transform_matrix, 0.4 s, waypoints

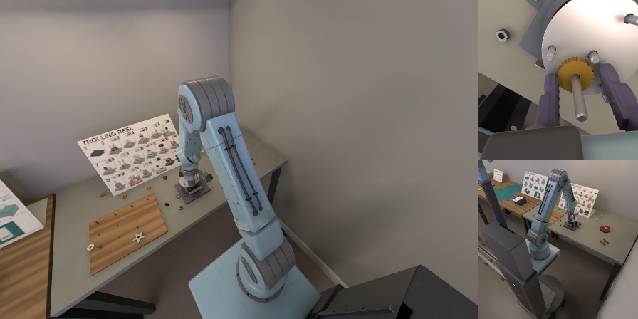R 515 35 900, 12 14 -98, 77 -64 0, 40. Base. Camera 5 135 1511, 57 -44 -70, -61 -79 0
matrix: 0.625 0.771 0.121 0.515 0.759 -0.636 0.140 0.035 0.185 0.004 -0.983 0.900; gripper: 0.040
base: 0.000 0.000 0.000

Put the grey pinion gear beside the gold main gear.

matrix: 0.779 0.614 0.126 0.511 0.606 -0.790 0.097 0.049 0.159 0.001 -0.987 0.968
